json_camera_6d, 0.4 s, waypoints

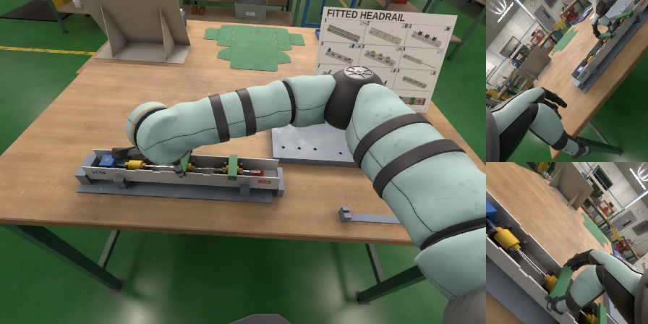R -137 -2 533, -5 65 76, 5 -76 65, 58, tips 12 5 104, 20 75 105, 5 76 105. L -444 85 336, -5 65 76, -13 75 -65, 48, tips 13 2 104, 12 -80 105, 5 -36 62. Base. Head -18 42. Camera 463, 5 -65 -76
{"right": {"position": [-0.137, -0.002, 0.533], "rotation": [-0.998, -0.067, -0.007, 0.046, -0.758, 0.651], "gripper": 0.058, "thumb": [0.012, 0.005, 0.104], "index": [0.020, 0.075, 0.105], "middle": [0.005, 0.076, 0.105]}, "left": {"position": [-0.444, 0.085, 0.336], "rotation": [0.991, 0.127, -0.047, -0.128, 0.751, -0.648], "gripper": 0.048, "thumb": [0.013, 0.002, 0.104], "index": [0.012, -0.080, 0.105], "middle": [0.005, -0.036, 0.062]}, "base": [0.000, 0.000, 0.000], "head": [-0.313, 0.729]}

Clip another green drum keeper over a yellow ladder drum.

{"right": {"position": [-0.138, 0.005, 0.542], "rotation": [-0.998, -0.066, -0.008, 0.045, -0.758, 0.651], "gripper": 0.043, "thumb": [0.015, 0.037, 0.099], "index": [0.019, 0.059, 0.104], "middle": [0.005, 0.060, 0.102]}, "left": {"position": [-0.444, 0.085, 0.336], "rotation": [0.991, 0.128, -0.046, -0.127, 0.750, -0.649], "gripper": 0.047, "thumb": [0.013, 0.002, 0.104], "index": [0.013, -0.080, 0.104], "middle": [0.005, -0.036, 0.061]}, "base": [0.000, 0.000, 0.000], "head": [-0.313, 0.729]}
